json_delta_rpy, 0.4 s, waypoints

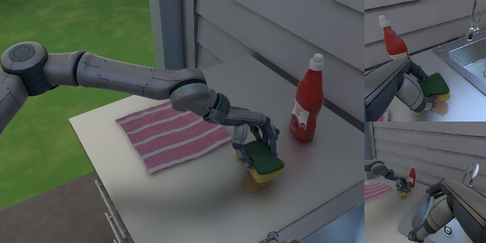R 496 -72 214, 2 57 -82, 88 37 29, 93, tips 15 -10 122, 21 103 119, 4 105 123, -13 105 119, -28 101 98. L 666 233 61, 18 -43 -88, -97 -21 -9, 46, tips 16 -15 122, 21 -74 123, 4 -79 122, -13 -76 120, -27 -76 108. Camera 390 -261 640, 16 74 -65, 97 -25 -5

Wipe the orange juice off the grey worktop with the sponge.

{"right": {"position": {"x": 0.3, "y": 0.2, "z": -0.1}}, "left": {"position": {"x": -13.2, "y": -17.8, "z": -31.3}, "rotation": {"roll": -0.1, "pitch": -0.1, "yaw": -0.8}, "grip": 0.35, "thumb": {"thumb_x": -1.0, "thumb_y": -3.0, "thumb_z": 0.0}, "index": {"index_x": 0.0, "index_y": 1.7, "index_z": 0.1}, "middle": {"middle_x": 0.0, "middle_y": 1.2, "middle_z": 1.0}, "ring": {"ring_x": 0.0, "ring_y": 4.2, "ring_z": -1.0}, "little": {"little_x": 0.0, "little_y": 3.5, "little_z": 0.1}}}
